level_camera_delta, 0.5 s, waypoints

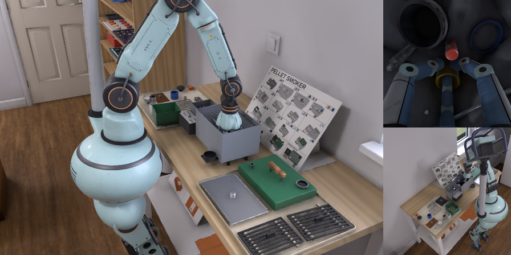R 135 719 1113, 0 100 0, 60 0 -80, 15, tips 0 -14 146, 12 7 146, -15 9 146. Base. Camera 786, 0 50 87, 100 1 0

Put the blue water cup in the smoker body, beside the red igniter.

R500475500500502500501t500499500i501501500m501499500 B500500500
